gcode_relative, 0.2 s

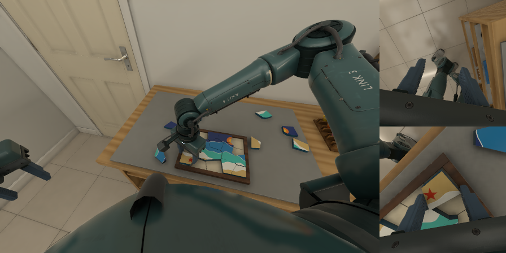R 353 -68 49, 0 0 -100, 80 60 0, 56. L 304 347 148, 0 0 -100, 53 -85 0, 56. Base. Head -13 48. Camera 106 -18 486, 65 -15 -74, -22 -97 0

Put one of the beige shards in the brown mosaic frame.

T1 G91 G1 X-0.7 Y1.1 Z-4.1 A0.0 B0.0 C0.0 S48.0
